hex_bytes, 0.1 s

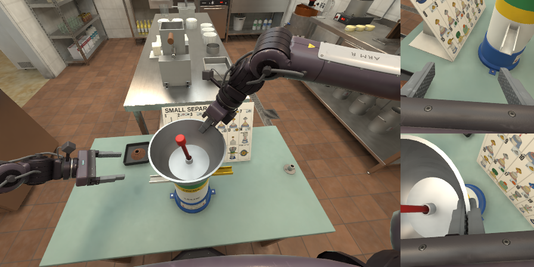R 12 377 352, -48 88 2, 48 24 85, 2. L -292 507 291, 79 50 36, 42 0 -91, 90. Base. Camera 718, 0 75 66, 100 0 0

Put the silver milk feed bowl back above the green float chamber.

7E781581A800800800FFF8008008008008008002EB800800800
